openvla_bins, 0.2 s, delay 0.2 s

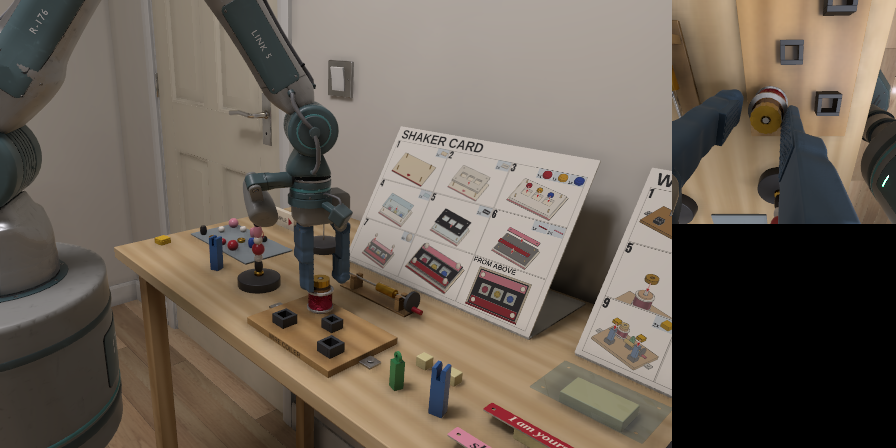R -41 93 903, -1 95 32, -91 12 -40, 43. Base. Camera 1245, 2 -95 -32

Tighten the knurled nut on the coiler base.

133 128 127 128 58 105 121 128 128 128
